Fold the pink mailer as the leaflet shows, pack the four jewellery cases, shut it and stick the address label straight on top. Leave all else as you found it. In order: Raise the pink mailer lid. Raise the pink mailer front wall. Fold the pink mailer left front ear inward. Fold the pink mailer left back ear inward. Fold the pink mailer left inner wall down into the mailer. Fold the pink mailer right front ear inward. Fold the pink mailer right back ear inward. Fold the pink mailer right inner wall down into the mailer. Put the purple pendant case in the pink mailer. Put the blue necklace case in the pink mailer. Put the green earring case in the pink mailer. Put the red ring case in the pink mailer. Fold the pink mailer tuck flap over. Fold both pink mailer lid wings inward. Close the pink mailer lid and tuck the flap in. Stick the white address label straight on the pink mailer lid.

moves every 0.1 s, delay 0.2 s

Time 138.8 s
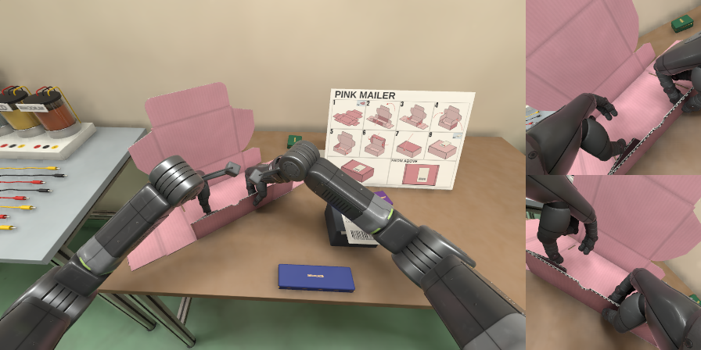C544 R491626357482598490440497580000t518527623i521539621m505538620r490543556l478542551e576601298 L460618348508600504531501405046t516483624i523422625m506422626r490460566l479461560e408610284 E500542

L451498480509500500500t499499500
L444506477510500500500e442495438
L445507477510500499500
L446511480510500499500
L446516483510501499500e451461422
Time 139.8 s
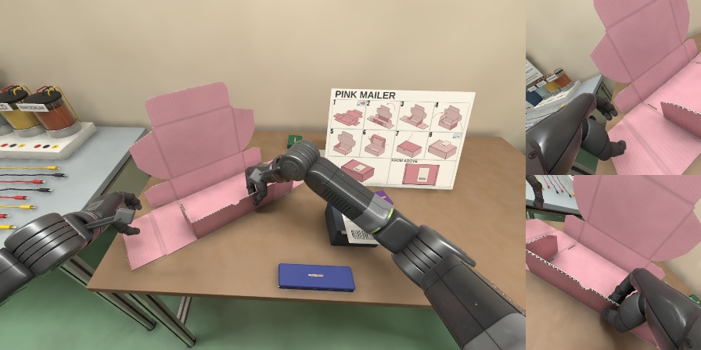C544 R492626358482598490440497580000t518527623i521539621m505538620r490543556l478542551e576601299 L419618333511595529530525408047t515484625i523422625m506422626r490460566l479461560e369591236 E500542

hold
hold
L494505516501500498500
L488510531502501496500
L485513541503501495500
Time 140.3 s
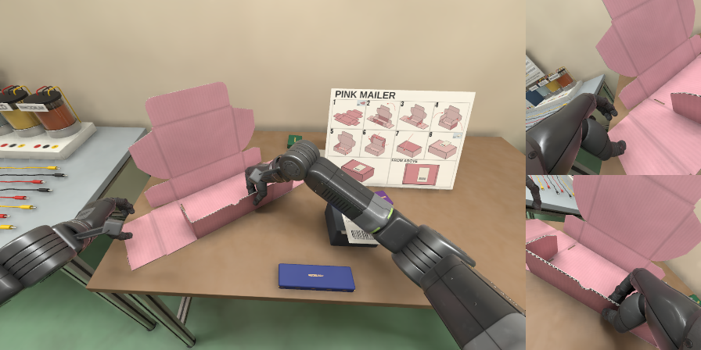C544 R492626358482598490440498580000t518527623i521539621m505538620r490543556l478542551e576601299 L413622333511594533530528409047t515484625i523422625m506422626r490460566l479461560e368588232 E500542

L486513541503502496500
L494512538503502496500
L503510534503501497500
L516507525
L525504514
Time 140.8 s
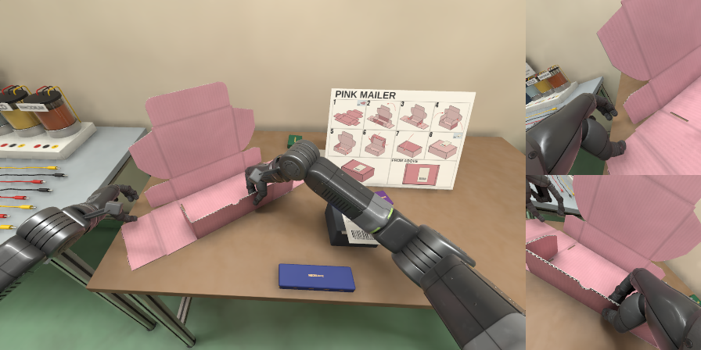C544 R492626358482598490440498580000t518527623i521539621m505538620r490543556l478542551e576601299 L408628351519591536529530409047t515484625i523422625m506422626r490460566l479461560e371595239 E500542

L526498495498499503500
L524493480496498506500e502503500
L523490475495497508500e501500502
L526490480494497508500
L529490487494498507500i501501501
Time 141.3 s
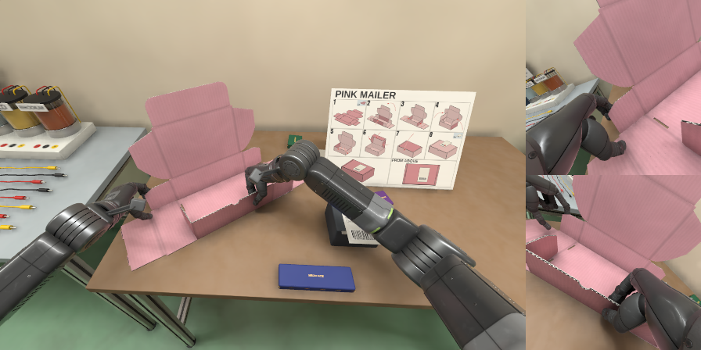C544 R492626358482598490440498580000t518527623i521539621m505538620r490543556l478542551e576601299 L418627350515592535530530409048t515484625i523422625m506422626r490460566l479461560e377603245 E500542

L531491492493499505500
L531493498493499504500
L531494503493499503500
L530496509495500503500
L527497513497500502500
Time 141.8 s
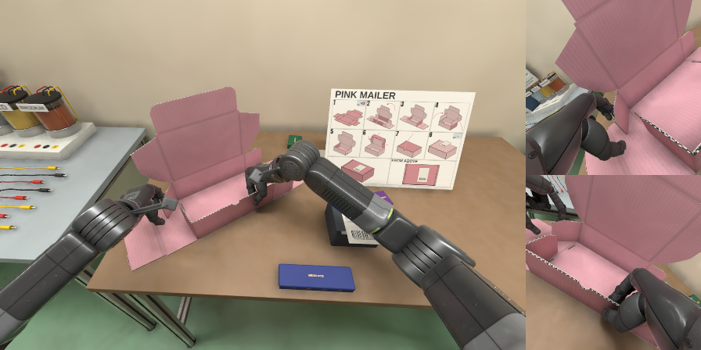C544 R492626358482598490440498580000t518527623i521539621m505538620r490543556l478542551e576601299 L431624344504596526531523408047t515484625i524423626m506422626r490460566l479461560e383608254 E500542

L522497520498500501500
L517496527498500500500
L514499531i500500499
L512503531498500499500
L507507528
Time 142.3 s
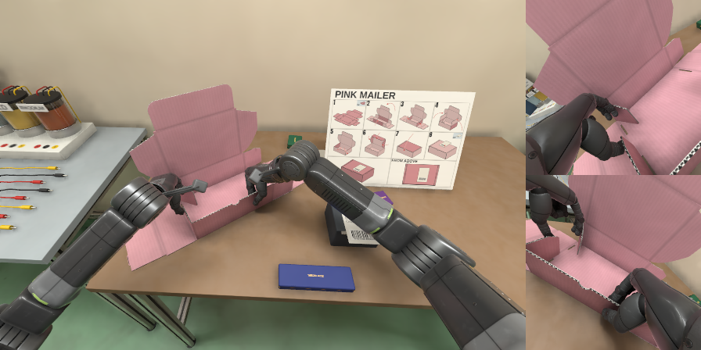C544 R492626358482598490440497580000t518527623i521539621m505538620r490543556l478542551e576601299 L441622350502598522531520407047t515484625i524423626m506422626r490460566l479461560e395612269 E500542

L502507524i500498500
L500505515
L500501507
L503490499e498495505
L506478494
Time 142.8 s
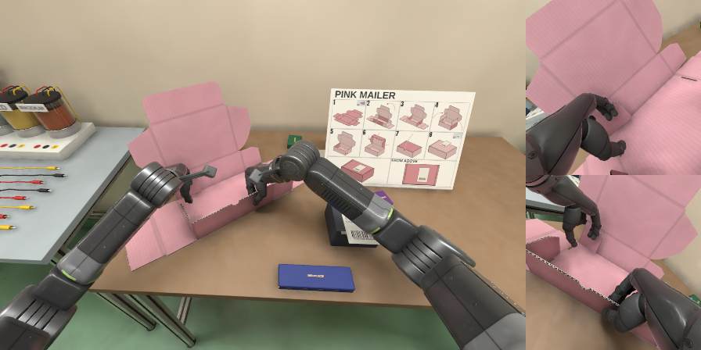C544 R491626357482598490440497580000t518527623i521539621m505538620r490543556l478542551e576601298 L444624362503598520531518407047t515484625i524422625m506423626r490460566l479461560e401612276 E500542

L507467492m500499499
L506465493499500500500
L504476496
L502490500m500500501
hold
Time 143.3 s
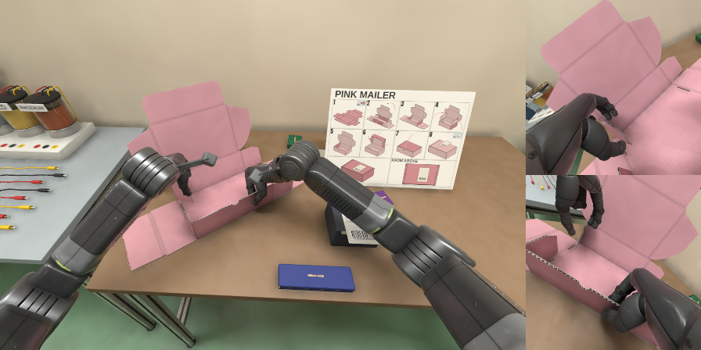C544 R491626357482598490440497580000t518527623i521539621m505538620r490543556l478542551e576601298 L447611358503598520531518407047t515484625i524422625m506422625r490460566l479461560e401609280 E500542

hold
hold
hold
hold
L499500502
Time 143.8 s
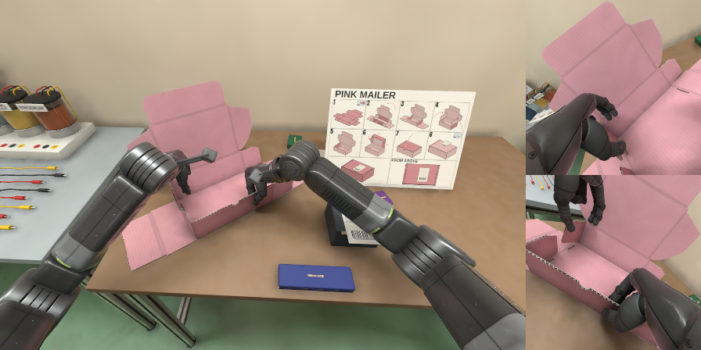C544 R491626357482598490440497580000t518527623i521539621m505538620r490543556l478542551e576601298 L447610358503598520531518407047t515484625i524422625m506422626r490460566l479461560e402608282 E500542

hold
hold
L500501503
hold
hold
L478495496500502494500
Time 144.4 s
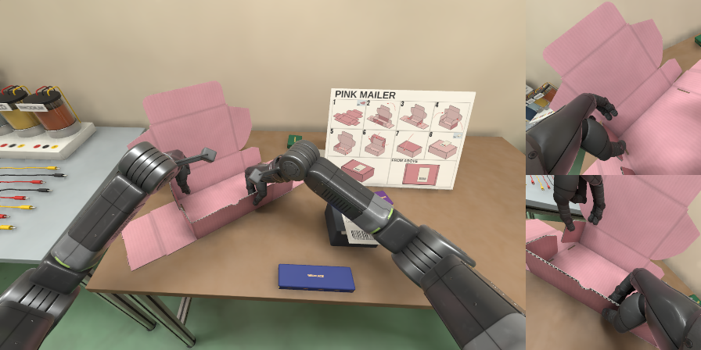C544 R491626357482598490440497580000t518527623i521539621m505538620r490543556l478542551e576601298 L447609358503598520531518407047t515484625i524422625m506422626r490460566l479461560e402608282 E500542

L455490491500505488500
L440487487500506485500
L440486487500506484500
L442485489500505484500
L444484494501505485500
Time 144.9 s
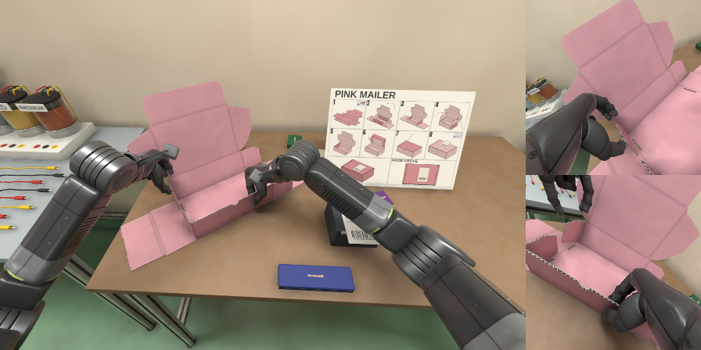C544 R491626357482598490440497580000t518527623i521539621m505538620r490543556l478542551e576601298 L433606354516597519528514405047t515484625i524422625m506422626r490460566l479461560e390606271 E500542

L449481507501504489500
L457477522500503493500
L476477533
L495481536
L515489527500500500500
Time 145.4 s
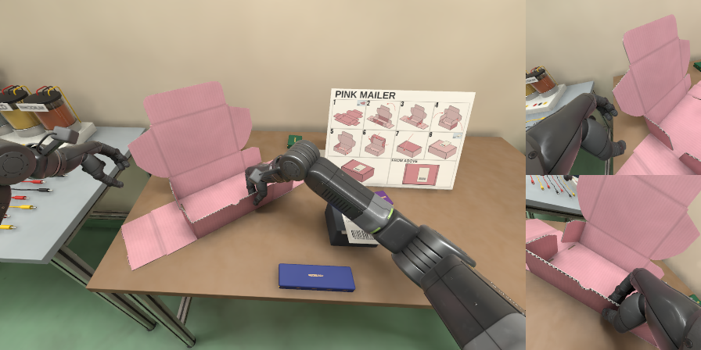C544 R492626358482598490440497580000t518527623i521539621m505538620r490543556l478542551e576601299 L408597354538591518523510403047t515484625i524422625m506422626r490460566l479461560e378599259 E500542

L525494513
L526498496
L522500483
L519501477
L518500476
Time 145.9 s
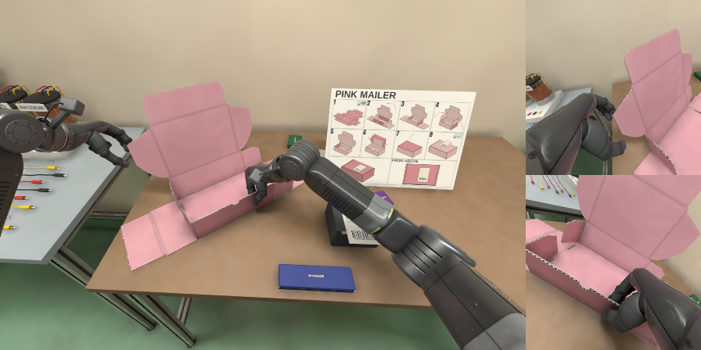C544 R492626357482598490440498580000t518527623i521539621m505538620r490543556l478542551e576601298 L413591363539590518522509403047t515484625i524422625m506422626r490460566l479461560e381596270 E500542

L518500477
L518501476
L518501476
L516501479
L509500491
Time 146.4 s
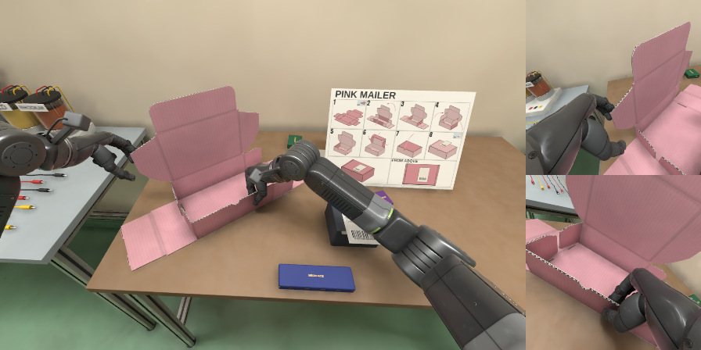C544 R492626357482598490440498580000t518527623i521539621m505538620r490543556l478542551e576601298 L421591350539590518523510403047t515484625i524422625m506422626r490460566l479461560e379599263 E500542

L501500504i500501501
L496500511
L494501512i500501500
L494501511
L495500511
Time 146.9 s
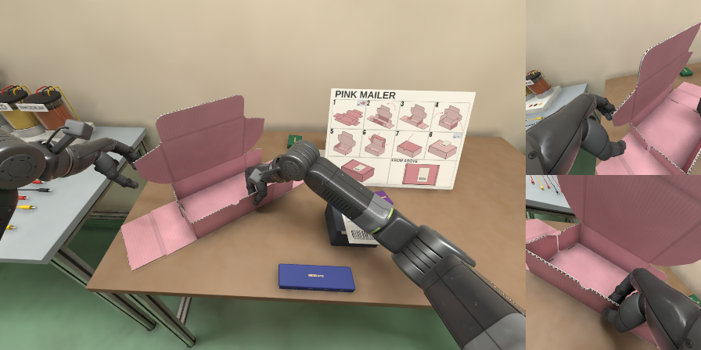C544 R492626358482598490440497580000t518527623i521539621m505538620r490543556l478542551e576601299 L424591346539590518523509403047t515484625i524422626m506422626r490460566l479461560e379599261 E500542

L496500510
L496500509
L497500509
L497500509
L497501508
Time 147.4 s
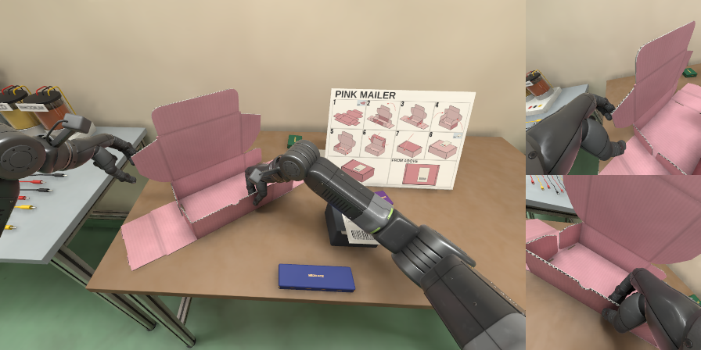C544 R492626358482598490440498580000t518527623i521539621m505538620r490543556l478542551e576601299 L421591350539590518523509403047t515484625i524422625m506422626r490460566l479461560e379599263 E500542

L497501508
L497501508
L495501507
L487503499
L478506490
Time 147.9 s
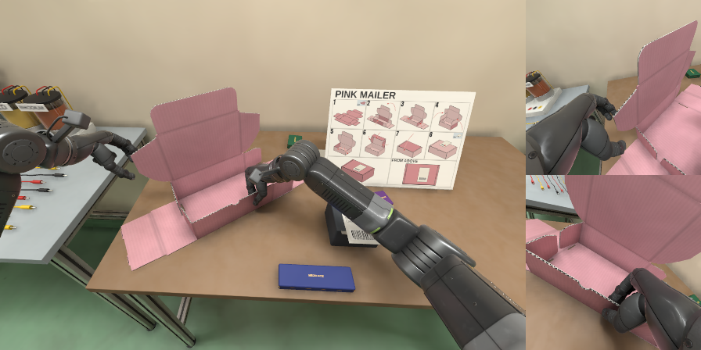C544 R492626358482598490440497580000t518527623i521539621m505538620r490543556l478542551e576601299 L419591353539590518523509403047t515484625i524422625m506422626r490460566l479461560e380598264 E500542

L478511478
L485514469
L498518461
L507519458
L509513471
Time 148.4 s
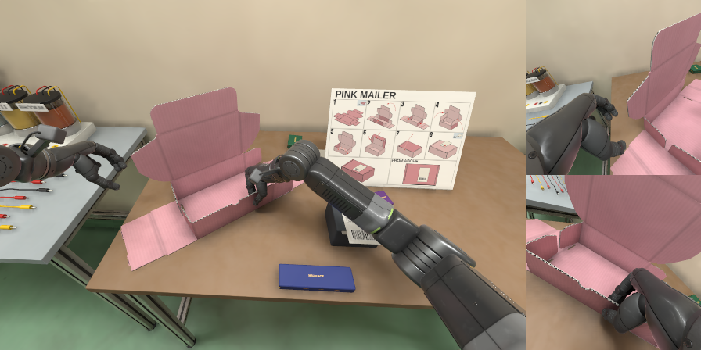C544 R492626357482598490440498580000t518527623i521539621m505538620r490543556l478542551e576601298 L411595345539590518523510403047t515484625i524422625m506422626r490460566l479461560e376599252 E500542

L505505489
hold
hold
hold
hold
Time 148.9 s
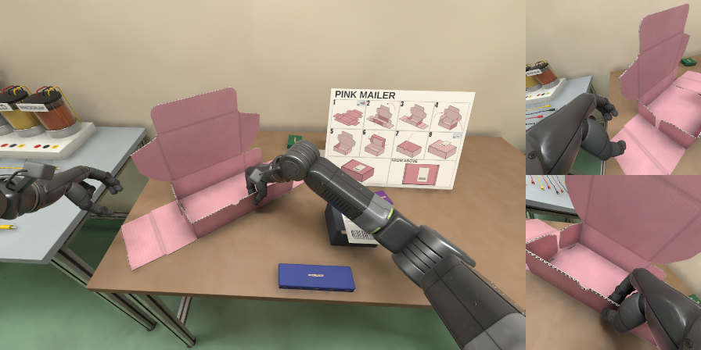C544 R492626358482598490440497580000t518527623i521539621m505538620r490543556l478542551e576601299 L413600333539590518523510403047t515484625i524422625m506422626r490460566l479461560e376603241 E500542

hold
L502500502
hold
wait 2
L500508500504505503500
L500516497508511506500
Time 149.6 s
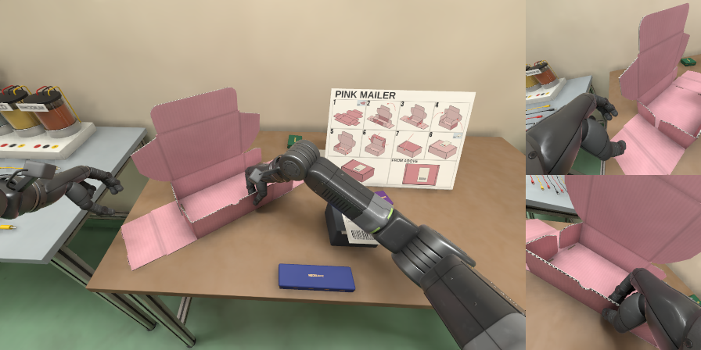C544 R492626358482598490440497580000t518527623i521539621m505538620r490543556l478542551e576601299 L413600333539590518523509403047t515484625i524422625m506422626r490460566l479461560e376603241 E500542

L499521494510514508500
L499521494510514509500
L499520495511513509500
L499521495511513509500
L499521495510514509500
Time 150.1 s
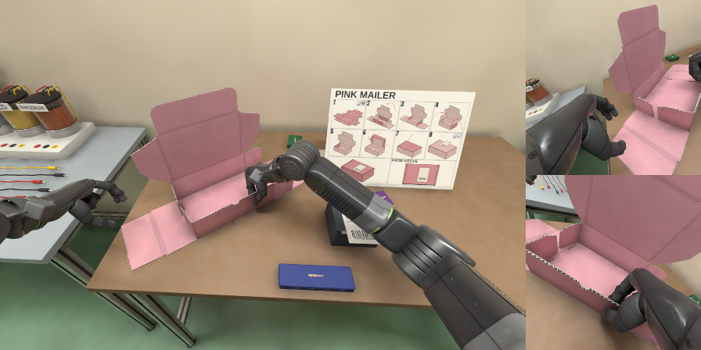C544 R492626358482598490440497580000t518527623i521539621m505538620r490543556l478542551e576601299 L412607331534591523505523403047t515484625i524422625m506422626r490460566l479461560e379608232 E500542

L499521494510514509500
L498520495510514509500
L498521494510513508500
L499522495511514508500
L499524495510513508500
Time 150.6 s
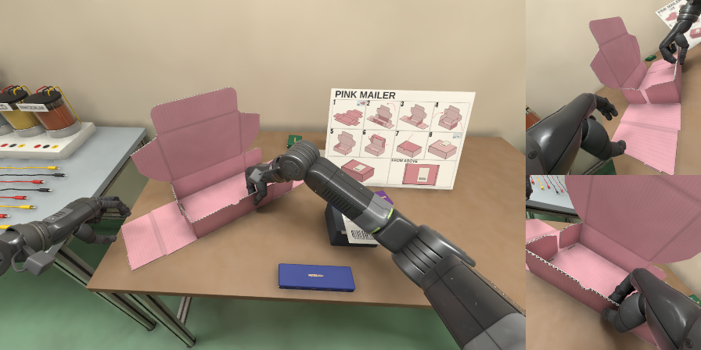C544 R492626358482598490440497580000t518527623i521539621m505538620r490543556l478542551e576601299 L411618328526591534475540412047t515484625i524422625m506422626r490460566l479461560e384611220 E500542

L500523498507509507500
L501521500504505504500
L503516503
L505512504
L506506505
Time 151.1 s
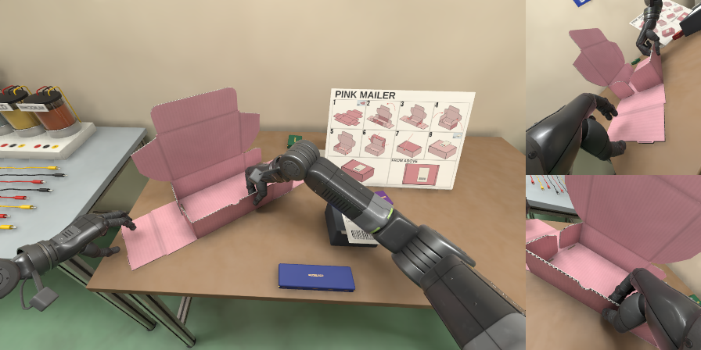C544 R492626358482598490440497580000t518527623i521539621m505538620r490543556l478542551e576601299 L410629326523588542458547423047t515484625i524422625m506422626r490460566l479461560e388613214 E500542

L506503505
L507502506
L507502506t501501500
L507502506
L507501506t502502500
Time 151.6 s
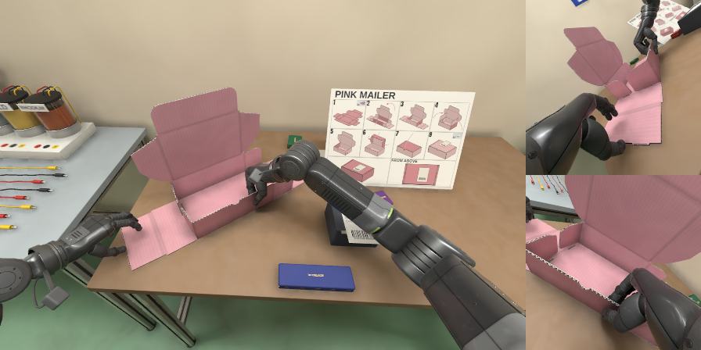C544 R492626358482598490440497580000t518527623i521539621m505538620r490543556l478542551e576601299 L413631327523588542458547423046t514483624i524422625m506422626r490460566l479461560e389615215 E500542

L506500505
L504500504
L503498503
L503497502t505497501
L503495502t505496501
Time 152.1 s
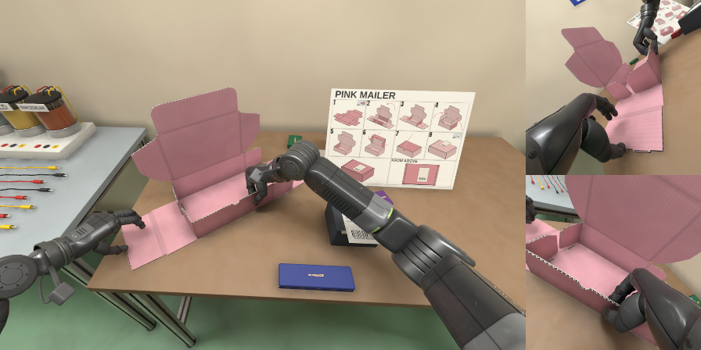C544 R492626358482598490440497580000t518527623i521539621m505538620r490543556l478542551e576601299 L414630329522588541457547423050t513487624i524422625m506422626r490460566l479461560e389615217 E500542

L503494502t506494500
L503492503
L504491503t506492500
L505489504t506491500
L507488505t506489499
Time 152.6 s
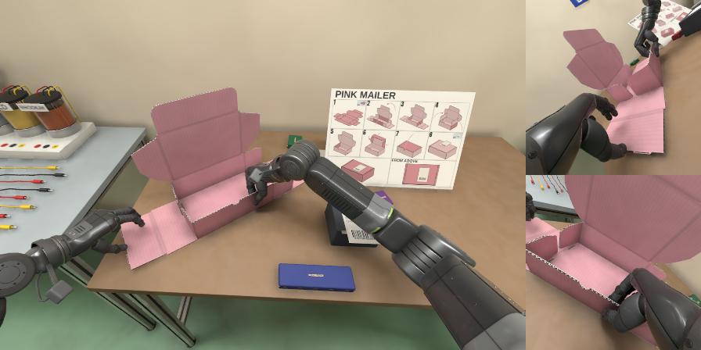C544 R492626358482598490440498580000t518527623i521539621m505538620r490543556l478542551e576601299 L415627329522588541457547423052t514489625i524422625m506422626r490460566l479461560e388614217 E500542

L509487507t506488499
L510487507t506486499
L510487507t507485499
L509487507t508483499
L510488507t509482498
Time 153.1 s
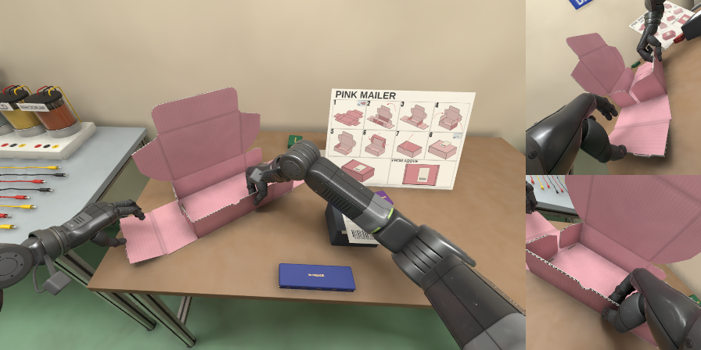C544 R492626358482598490440497580000t518527623i521539621m505538620r490543556l478542551e576601299 L417621330522589541457547423054t512491624i524422625m506422626r490460566l479461560e386613220 E500542

L511490508t509481498
L511492508t509481498
L510496507t509482498
L504504503
L496512499
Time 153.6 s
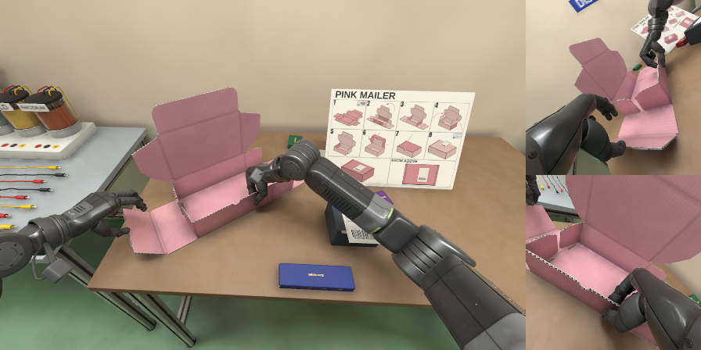C544 R492626358482598490440497580000t518527623i521539621m505538620r490543556l478542551e576601299 L420615332522589541457546423045t515482624i524422625m506422626r490460566l479461560e384612225 E500542

L489518495t503498500
L487520493t501504502
L487516493t499507503
L488509494499499499500t500507502
L488503493495495498500t499506501
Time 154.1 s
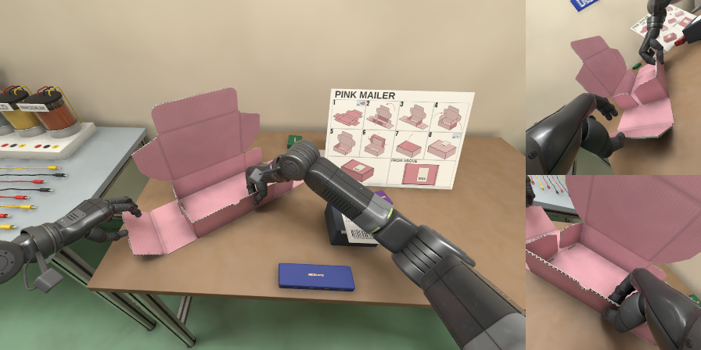C544 R492626358482598490440497580000t518527623i521539621m505538620r490543556l478542551e576601299 L415620329522588541457547423037t519474623i524422625m506422626r490460566l479461560e385612221 E500542

R502517500 L486503492490490496500t496507500
L486505491488486495500
L486506492487485495500t497503500
L486505492486486495500
L486505492486486495500
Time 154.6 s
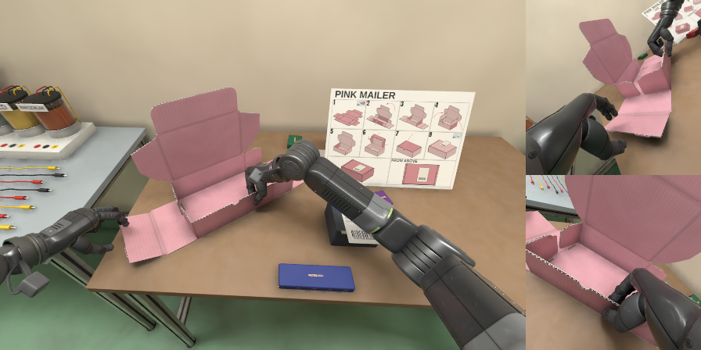C544 R492626358482598490440497580000t518527623i521539621m505538620r490543556l478542551e576601299 L408622324522592533472539412046t516483624i524422625m506422626r490460566l479461560e385611215 E500542

L485506492486486495500
L487505493487487496500
L491503496491492497500
hold
L500501502499499500500
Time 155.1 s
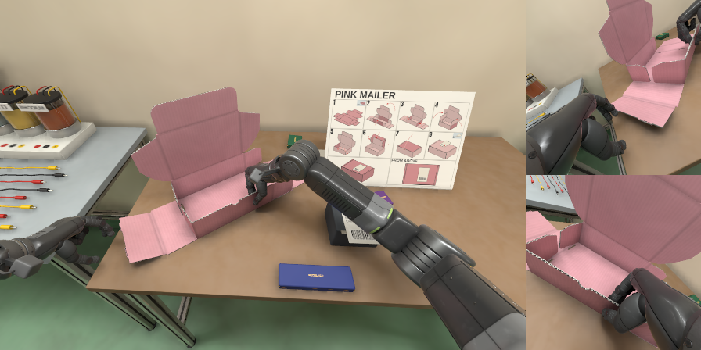C544 R492626358482598490440497580000t518527623i521539621m505538620r490543556l478542551e576601299 L402625319524595519494521402047t515484625i524422625m506422626r490460566l479461560e383608214 E500542

hold
hold
hold
L502508502497496497500
L504515503494492494500
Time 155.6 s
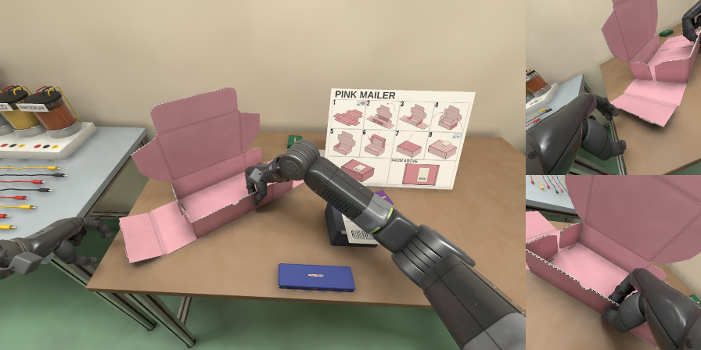C544 R492626358482598490440497580000t518527623i521539621m505538620r490543556l478542551e576601299 L401625318525595517497518402047t515484625i524422625m506422626r490460566l479461560e383608214 E500542

L504520503493489492500
L505518505493489493500
L514510510
L522499516498497498500
L520489515
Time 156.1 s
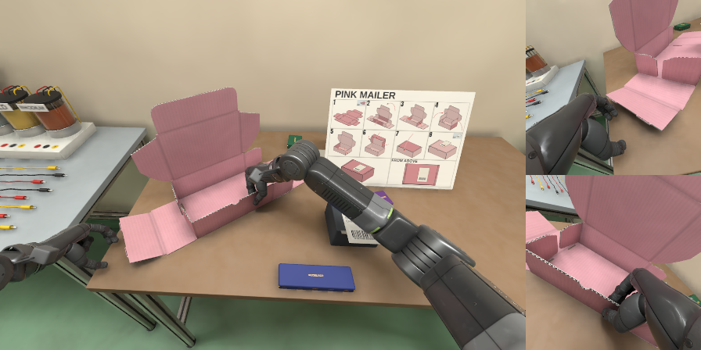C544 R492626358482598490440497580000t518527623i521539621m505538620r490543556l478542551e576601299 L403632319532594512513508401047t515484625i524422625m506422626r490460566l479461560e385611215 E500542

L513482510
L513480507500502500500
L513476509501503501500i502497501
L515472511502504501500i502498500
L518469513502505501500e491493524
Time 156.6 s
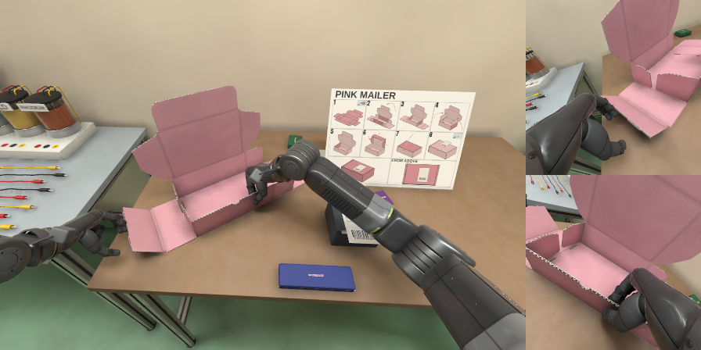C544 R492626358482598490440497580000t518527623i521539621m505538620r490543556l478542551e576601299 L410625324533594512514508401046t515484625i523423625m506422626r490460566l479461560e384612222 E500542

L521467516503507502500
L523468519504509504500
L526471521505511505500
L526476521505511505500
L518486515503507503500
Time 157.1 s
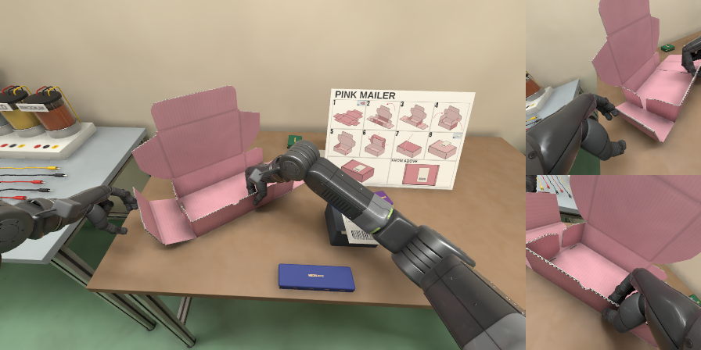C544 R492626358482598490440497580000t518527623i521539621m505538620r490543556l478542551e576601299 L419610330531594514502514401047t515484625i524422625m506422626r490460566l479461560e379607235 E500542

hold
L502500503
hold
Li500499501
L503501502501503501500t500506500i499493501m500495500
L506503502503507502500t500508500i499489500m500492500
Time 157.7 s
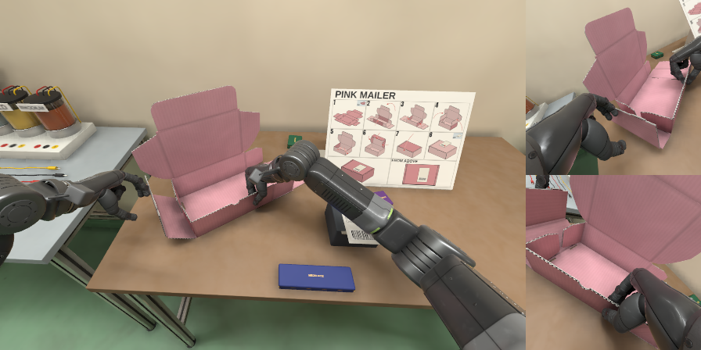C544 R492626358482598490440497580000t518527623i521539621m505538620r490543556l478542551e576601299 L425605334528595515494517402047t515484625i524422625m506422626r490460566l479461560e377604244 E500542

L507505502505509503500i500489500
L508506502506510504500i500491499
L510504503505510504500
L512502504505510504500
L513501505505510504500i501500500
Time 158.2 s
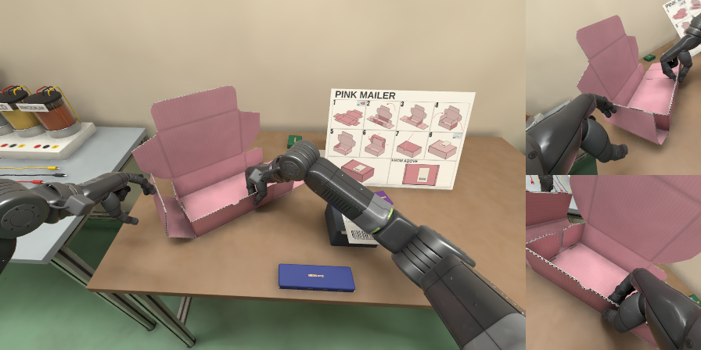C544 R492626358482598490440497580000t518527623i521539621m505538620r490543556l478542551e576601299 L427607335527595518483523404063t515491625i523412626m506414626r490460566l479461560e378604243 E500542

L513500505505510504500i501501500
L513500506505511503500i501502500
L514502507505511503500i501502500
L514503508505511503500i501502500
L515503508505511503500i501502500
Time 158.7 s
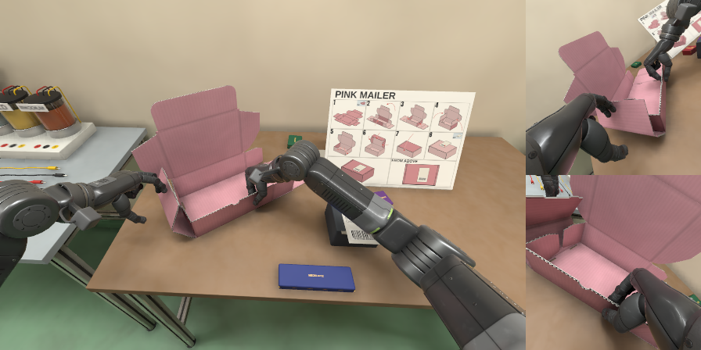C544 R492626358482598490440497580000t518527623i521539621m505538620r490543556l478542551e576601299 L433607336524594522465530411064t515492625i523411625m506414626r490460566l479461560e378604245 E500542

L519504511504511504500i501502500
L528505516503510507500
L530507517501510508500
L524510515499510506500
L515512512498510503500
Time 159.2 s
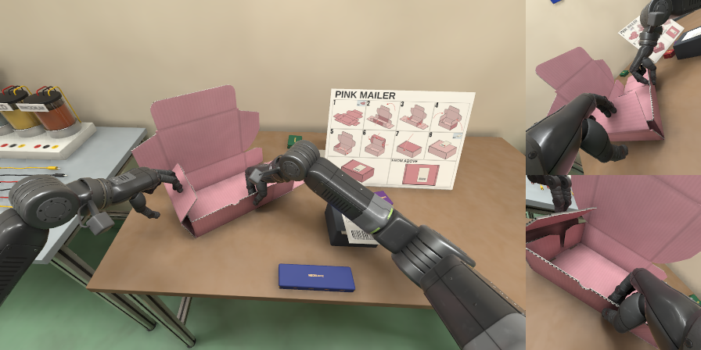C544 R492626358482598490441497580000t518527623i521539621m505538620r490543556l478542551e576601299 L441608340522594526447533422063t515492625i524414625m506414626r490460566l479461560e380605252 E500542

L509513510498510501500
L506514509498509501500
L505515507499506501500i500499501
L503517505m500499500
L501518503499502500500
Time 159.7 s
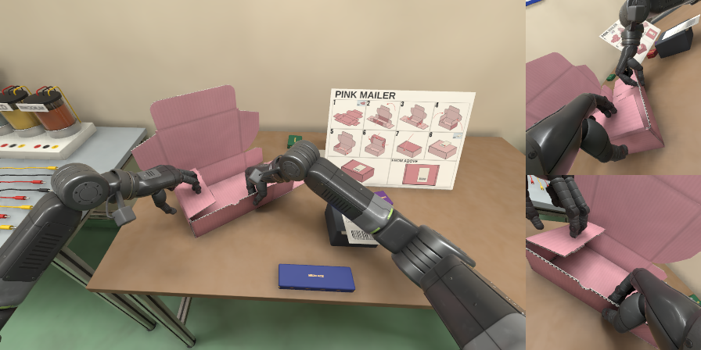C544 R492626358482598490441497580000t518527623i521539621m505538620r490543556l478542551e576601299 L448613345520596521434529431062t515492625i524415625m506415625r490460566l479461560e384606261 E500542

L499515503499502500500
L500509503
Li500500499
hold
hold
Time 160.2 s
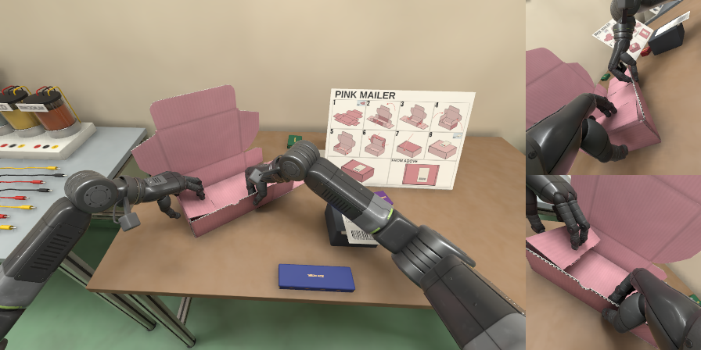C544 R492626358482598490441497580000t518527623i521539621m505538620r490543556l478542551e576601299 L449620346520596519430528435063t515492625i524415626m506414625r490460566l479461560e385608260 E500542

R501517500499501499500 L497502506497504503500t500498500i500503500
R501517501499502499500 L495503510494508507500t500495500i500506500
L495505510491509511500
R501517501500502499500 L498506506489508514500t500496500i499500500
R501517501 L500508503488508516500t500496500
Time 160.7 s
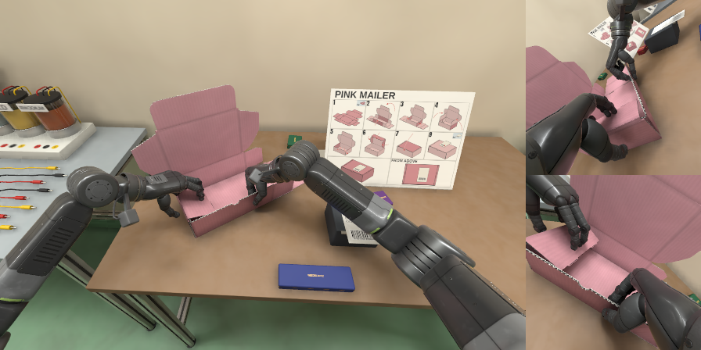C544 R491626358482598490441497581000t518527623i521539621m505538620r490543556l478542551e575601299 L448621347517597515425523437060t515490625i524417625m506414625r490460566l479461560e386606264 E500542

L501509503489507517500t500496500
L502510502491506518500t500496500
L502509502492504517500t500496500
L501507502493502515500
L501505502495501513500t500497500
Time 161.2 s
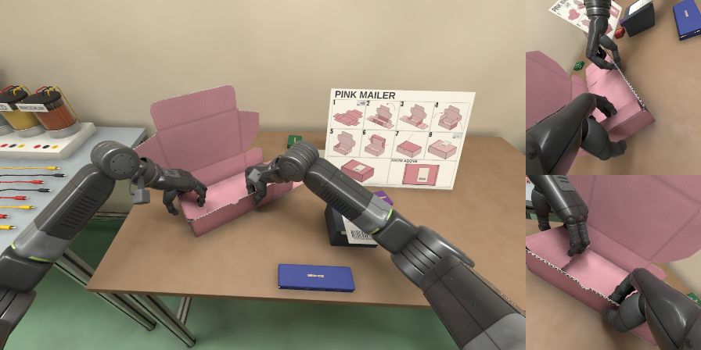C544 R491626358481598490442497582000t518527623i521539621m505538620r490543556l478542551e575601298 L447624347492600497416491446053t515484625i523417625m506414625r490460566l479461560e390601278 E500542

L500504502497500508500t500497500
L500503502t500497500
L499502502499500501500t500497500
Lt500497500
Lt500497500
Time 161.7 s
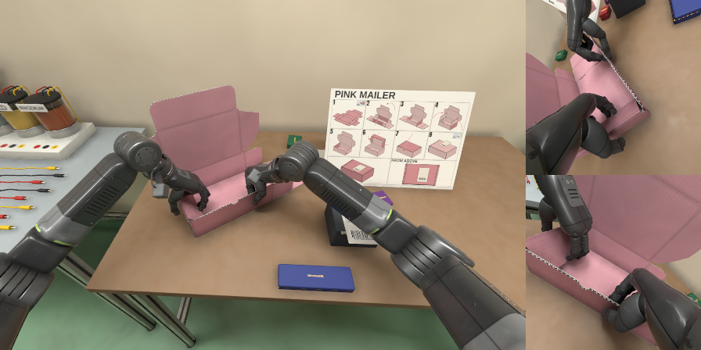C544 R491626358481598490442497582000t518527623i521539621m505538620r490543556l478542551e575601298 L446626347475596490418473449049t515479625i523417625m506414625r490460566l479461560e394598284 E500542

Lt500497500
Lt499497500
Lt499497500
Lt500491500i498506500m498512500
Li498510501m497507503
Lm498516497
